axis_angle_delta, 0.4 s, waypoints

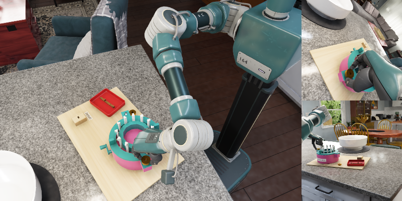R 607 31 108, -2 -6 -100, 48 -88 4, 13, tips 15 28 124, 15 68 126, 7 45 64, -10 42 57, -23 41 52. Base. Camera 785 281 721, -41 -52 -75, -78 62 -1

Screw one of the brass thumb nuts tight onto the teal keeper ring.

position: 0.0 -0.1 0.0; rotation: 0.02 0.06 1.00 34.2; gripper: 1.9; thumb: 0.0 -0.5 0.0; index: 0.0 0.2 0.0; middle: 0.0 -0.1 0.2; ring: 0.0 0.0 0.2; little: 0.1 0.0 0.1
